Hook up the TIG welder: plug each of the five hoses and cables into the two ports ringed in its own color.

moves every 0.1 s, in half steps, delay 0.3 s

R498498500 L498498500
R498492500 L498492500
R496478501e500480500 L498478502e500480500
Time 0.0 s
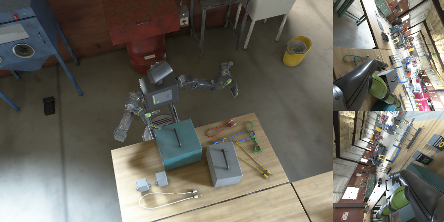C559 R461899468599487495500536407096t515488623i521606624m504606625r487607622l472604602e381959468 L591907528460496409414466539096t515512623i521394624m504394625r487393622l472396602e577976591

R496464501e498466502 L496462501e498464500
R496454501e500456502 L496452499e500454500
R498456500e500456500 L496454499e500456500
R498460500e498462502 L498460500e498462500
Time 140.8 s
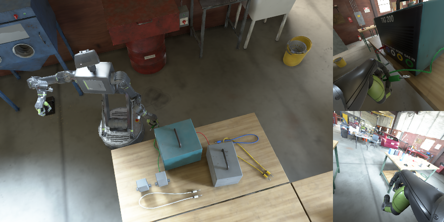C559 R242925502520591463458474413015t517525606i517568607m506544574r490540566l478539559e192930581 L445992501515589456401515496000t515464606i521446609m507455562r490457555l478458551e398999580

L512512482500486500500
L506506489
hold
hold
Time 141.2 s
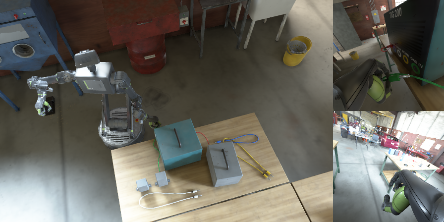C559 R242925502520591463458474413015t517525606i517568607m506544574r490540566l478539559e192930581 L450996498526588460405517476000t515464606i521446609m507455562r490457555l478458551e400999575

hold
hold
L500500500500498500500
hold
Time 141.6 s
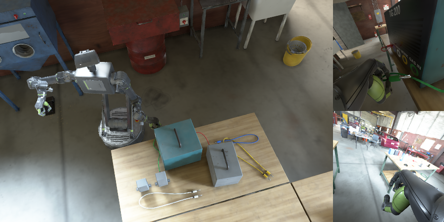C559 R242925502520591463458474413015t517525606i517568607m506544574r490540566l478539559e192930581 L451996497527588461405517473000t515464606i521446609m507455562r490457555l478458551e399999573

hold
hold
hold
hold
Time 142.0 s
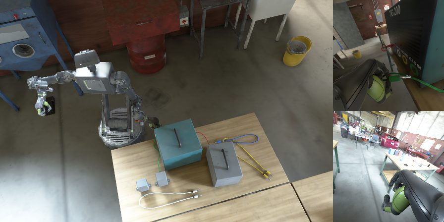C559 R242925502520591463458474413015t517525606i517568607m506544574r490540566l478539559e192930581 L451997497528588461406517472000t515464606i521446609m507455562r490457555l478458551e399999573

L502500500
hold
hold
hold
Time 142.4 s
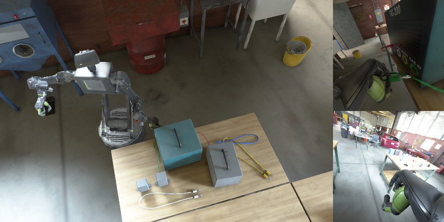C559 R242925502520591463458474413015t517525606i517568607m506544574r490540566l478539559e192930581 L451997497528588461406517472000t515464606i521446609m507455562r490457555l478458551e399999573

L505502495499488504500
L510504488499474506500
L511506484501468508500
L507506483501472508500
L504502491499482504500
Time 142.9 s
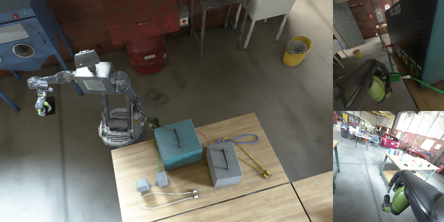C559 R242925503520591463458474413015t517525606i517568607m506544574r490540566l478539559e192930581 L451997496528588462406516469000t515464606i521446609m507455562r490457555l478458551e399999571

hold
hold
hold
hold
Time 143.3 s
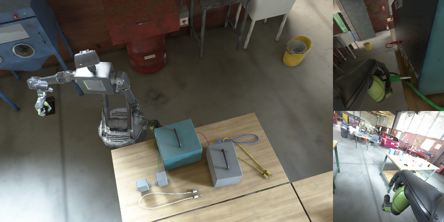C559 R242925502520591463458474413015t517525606i517568607m506544574r490540566l478539559e192930581 L453998493531589467413512451000t516464606i521446609m507455562r490457555l478458551e396999560

hold
L505500495
L508500491
L507502493
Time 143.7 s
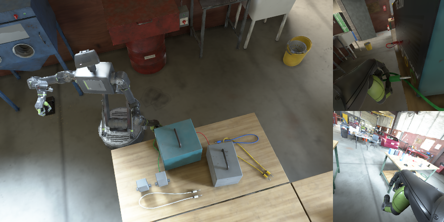C559 R242925502520591463458474413015t517525606i517568607m506544574r490540566l478539559e192930581 L453998493531589467414512451000t516464606i521446609m507455562r490457555l478458551e396999560

L506506499
L508510501
L508510499
L508510499
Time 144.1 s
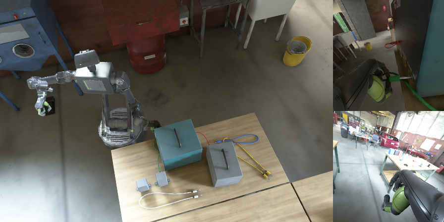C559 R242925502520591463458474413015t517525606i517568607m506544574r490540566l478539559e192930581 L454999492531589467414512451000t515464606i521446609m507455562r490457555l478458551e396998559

L506508499
L504504499
L502500498
L503498496
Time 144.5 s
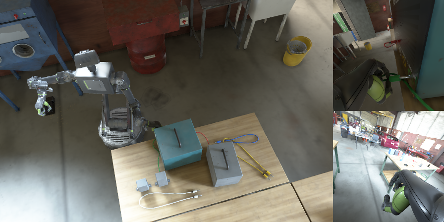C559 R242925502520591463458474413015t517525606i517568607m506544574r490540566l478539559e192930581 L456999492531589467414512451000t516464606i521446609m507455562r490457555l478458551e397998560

L503496496
hold
hold
Lt503490495i500511493
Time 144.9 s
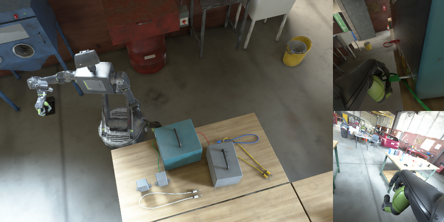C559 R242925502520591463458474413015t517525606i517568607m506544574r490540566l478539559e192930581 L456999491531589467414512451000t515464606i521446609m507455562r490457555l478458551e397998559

Lt504488494i501513492
Li500512492
Lt503491496i500510494
L500500500t504490495i502511493
Lt504488494i503513492
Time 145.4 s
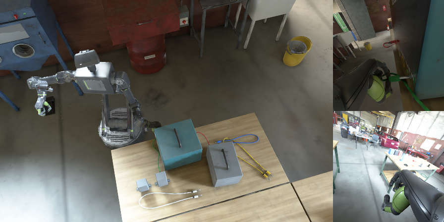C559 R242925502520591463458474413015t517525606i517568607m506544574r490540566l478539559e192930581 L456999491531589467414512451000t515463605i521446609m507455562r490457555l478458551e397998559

Lt504486493i503514491
Lt505484492i504516489
L500496500t505482490i504518487
L496490497e507496495
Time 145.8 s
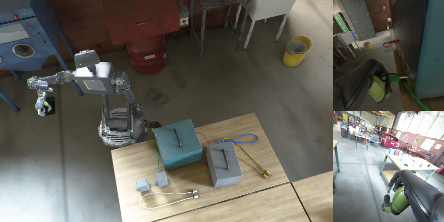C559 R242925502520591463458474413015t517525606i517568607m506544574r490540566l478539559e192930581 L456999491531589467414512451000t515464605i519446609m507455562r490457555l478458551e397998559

L491484494498502500500
L491482492496504499500
L490484490494506499500
L490484490492506499500
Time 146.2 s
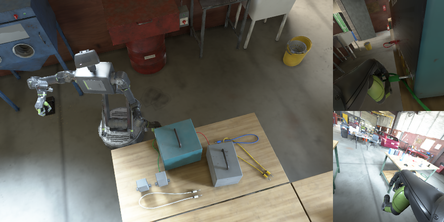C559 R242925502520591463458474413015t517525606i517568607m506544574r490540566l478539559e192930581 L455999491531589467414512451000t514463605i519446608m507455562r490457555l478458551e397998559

L494490491490508498500
L498494491489508496500
L500496490489510496500
L501496486489510496500
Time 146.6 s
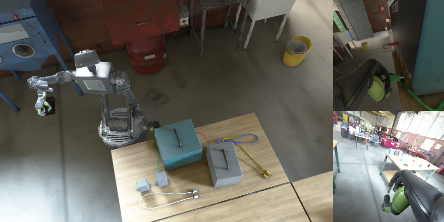C559 R242925503520591463458474413015t517525606i517568607m506544574r490540566l478539559e192930581 L453997489531587462412511454000t515463605i519446609m507455562r490457555l478458551e397998559

L501496484490508498500
hold
hold
hold
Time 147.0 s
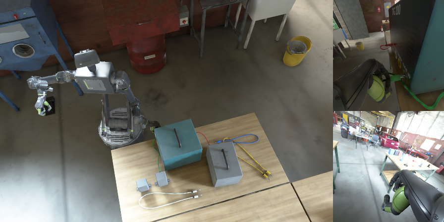C559 R242925503520591463458474413015t517525606i517568607m506544574r490540566l478539559e192930581 L453997488530583454410510458000t516463605i519446609m507455562r490457555l478458551e396999563

L498496498
L500496502
hold
L498496498
L499496492
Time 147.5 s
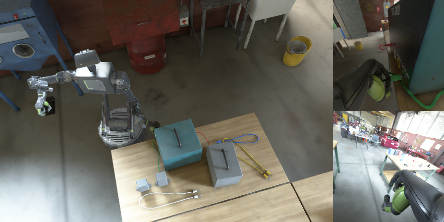C559 R242925503520591463458474413015t517525606i517568607m506544574r490540566l478539559e192930581 L453997487530583453409509459000t516463605i519446609m507455562r490457555l478458551e396999563

L499496486
L500496480
L500496476498502498500
L501494472
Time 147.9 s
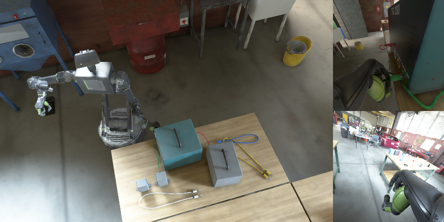C559 R242925503520591463458474413015t517525606i517568607m506544574r490540566l478539559e192930581 L453997487530583453410509458000t515463605i519446609m507455562r490457555l478458551e396999563

L502494468
L502496468
L504498468
L499496473
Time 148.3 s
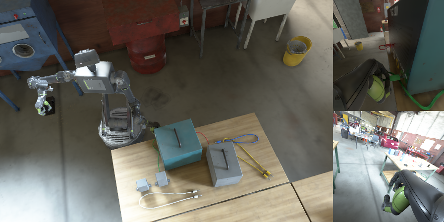C559 R242924503520591463458474413015t517525606i517568607m506544574r490540566l478539559e192930581 L454996486531583454410510458000t514462604i519445609m507455562r490457555l478458551e396999561

L494496479
L495496481
L497496481
hold
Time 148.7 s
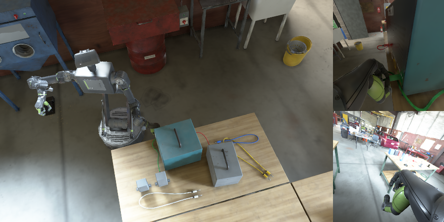C559 R242924503520591463458474413015t517525606i517568607m506544574r490540566l478539559e192930581 L454997484531583453410510458000t514461604i518445609m507455562r490457556l478458551e396998559

hold
hold
L499496492
L502496502
L501496506e508502514
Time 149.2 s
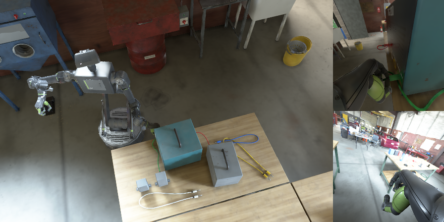C559 R242924503520591463458474413015t517525606i517568607m506544574r490540566l478539559e192930581 L454997484531583453410510458000t514461604i518444609m507455562r490457556l478458551e396998559

L501496508
hold
L499496504
hold
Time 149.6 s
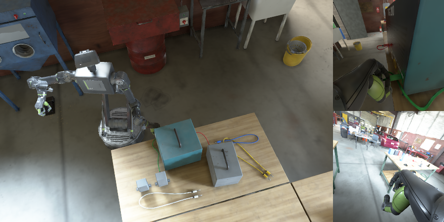C559 R242925502520591463458474413015t517525606i517568607m506544574r490540566l478539559e192930582 L454997484530583453409510459000t515461605i519445609m507455562r490457555l478458551e396999561

hold
Lt504486492i504517487m500500501r500500501l501501501
Lt502496499i501505494m500501505r501503503l500500503
Lt501508501i499492498m499501510r501503506l501502506
Lt501511501i499487499m499500508r500502509
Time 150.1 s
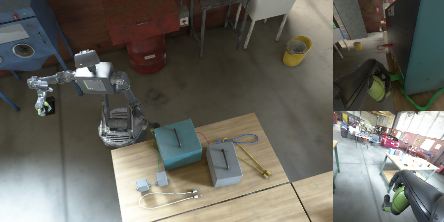C559 R242925502520591463458474413015t517525606i517568607m506544574r490540566l478539559e192930581 L454997484530583453409510459000t516461605i519445609m507455562r490457555l478458551e397999561

Lt501513501i499487499m500500506r500500508l500501503
Lt500507501i499493500l500500502
Li499499500m500500503
Li500501500m500500503l500500502
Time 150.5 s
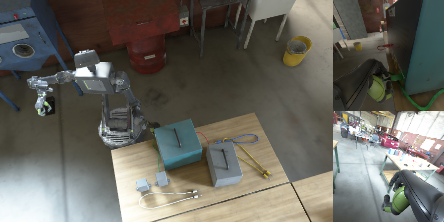C559 R242925502520591463458474413015t517525606i517568607m506544574r490540566l478539559e192930581 L454996485531583453409510459009t517470606i518435608m506456571r490460563l479460556e397999562

Li500501500
Ll500501501
Ll501501501
Lm499499502
hold
L501490504500504502500
L500470512500510502500
L502448521502518502500m500500501
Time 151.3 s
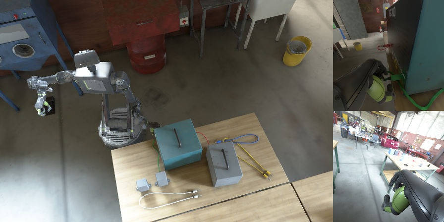C559 R242925502520591463458474413015t517525606i517568607m506544574r490540566l478539559e192930581 L454996485531583453409510459015t517475607i517432607m506457574r490460567l479461560e397999562

L505430527506528503500m500500499
L511422528506534503500e552486504
L516428525506536503500e557480500
L519434520506536503500e556478494
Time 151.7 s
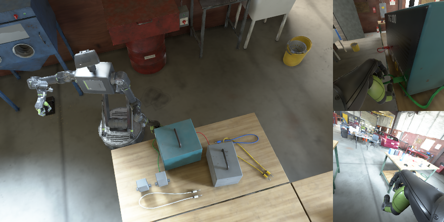C559 R242925502520591463458474413015t517525606i517568607m506544574r490540566l478539559e192930581 L453990487526583451407509466016t517475607i517432608m506456576r490460567l479461560e399999562

L521438516506534503500e555474490
L524440515507534503500
L524442513507536503500
L525446507506536501500
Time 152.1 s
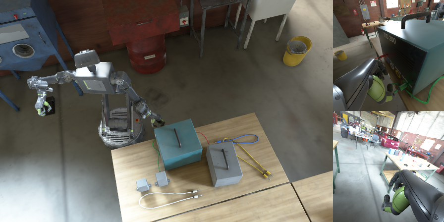C559 R242925502520591463458474413015t517525606i517568607m506544574r490540566l478539559e192930581 L455975492511586450401508492015t517475607i517432608m506456575r490460567l479461560e410995562

L526448501506534501500
L525448497506534501500
L526448491506536499500
L527450485506536499500e553446490
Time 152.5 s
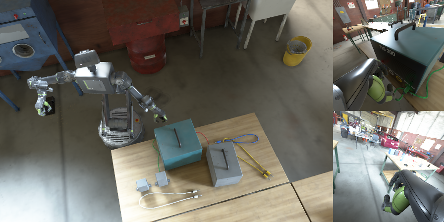C559 R242925502520591463458474413015t517525606i517568607m506544574r490540566l478539559e192930581 L460963495497589454402506518015t517475607i517432608m506456575r490460567l479461560e422988559

L528452481506534499500e559440501
L529454477506534499500e563434512
L527456473506534499500e561428520
L526454468505536497500e559422523
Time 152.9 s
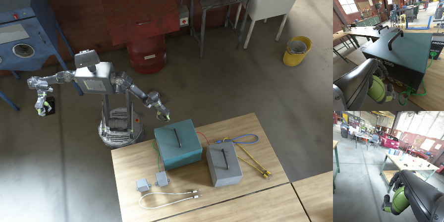C559 R242925502520591463458474413015t517525606i517568607m506544574r490540566l478539559e192930581 L465952493485591461410505544015t517475607i517432608m506456575r490460567l479461560e433977555

L525456464505536497500e549420511
L526458460505534497500e537422499
L526458458505534497500
L523462462503532496500
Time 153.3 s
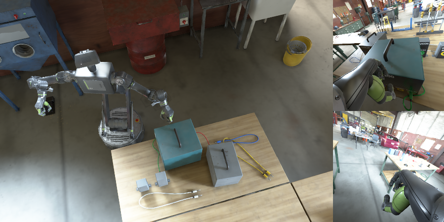C559 R242925502520591463458474413015t517525606i517568607m506544574r490540566l478539559e192930582 L471942488477593471425503566015t517475607i517432608m506456575r490460567l479461560e446961559

L518466469501526496500e513436486
L513470474501524496500
L513472476503522496500
L514474478501518496500e497454473
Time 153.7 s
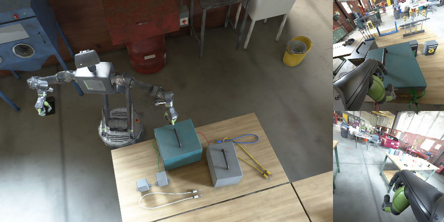C559 R242925502520591463458474413015t517525606i517568607m506544574r490540566l478539559e192930581 L477934480473594481445501583015t517475607i517432608m506456575r490460567l479461560e454942558

L512474480501516496500e489464459
L510476481501516496500e483470450
L507476483501514496500e483470458
L504482491501510496500e487478473
